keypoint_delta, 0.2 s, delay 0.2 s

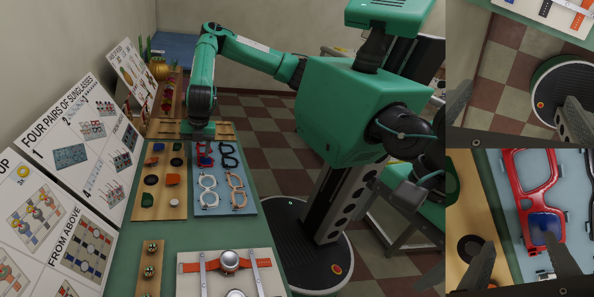R -39 485 661, 0 100 1, 100 0 7, 59. L 293 300 215, 0 100 0, -30 0 95, 110. Base. Camera 524, 6 57 82, 99 -11 0

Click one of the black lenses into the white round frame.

R433505486499499501499499501 L499501500 B500500500
